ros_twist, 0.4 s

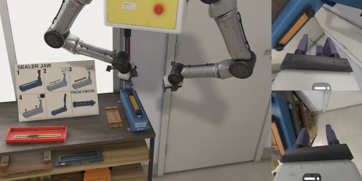R 313 -78 154, 51 27 -82, 46 -89 0, 52. L 244 116 212, 54 -21 -82, 79 -20 57, 50. Base. Camera -1198 -265 979, 85 21 -49, 26 -97 3

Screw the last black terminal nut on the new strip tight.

finished: true
